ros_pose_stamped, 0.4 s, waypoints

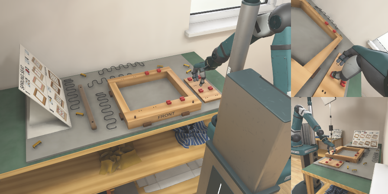R 28 505 96, 0 0 -100, -3 100 0, 33, tips 15 23 124, 21 71 125, 4 71 125. Base. Camera -615 -416 830, 28 74 -61, 93 -36 -1
pose: {position: {x: 0.0275, y: 0.5050, z: 0.0955}, orientation: {x: 0.015, y: -1.000, z: -0.002, w: 0.001}}
gripper: {position: 0.0330}
thumb: {thumb_x: 0.0146, thumb_y: 0.0226, thumb_z: 0.1241}
index: {index_x: 0.0210, index_y: 0.0708, index_z: 0.1253}
middle: {middle_x: 0.0038, middle_y: 0.0706, middle_z: 0.1255}
base: {forward: 0.0000, left: 0.0000, turn_left: 0.000}

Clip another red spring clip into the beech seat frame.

pose: {position: {x: 0.0487, y: 0.5045, z: 0.0413}, orientation: {x: -0.007, y: -1.000, z: 0.000, w: 0.003}}
gripper: {position: 0.0339}
thumb: {thumb_x: 0.0147, thumb_y: 0.0227, thumb_z: 0.1241}
index: {index_x: 0.0209, index_y: 0.0706, index_z: 0.1252}
base: {forward: 0.0001, left: 0.0000, turn_left: 0.000}
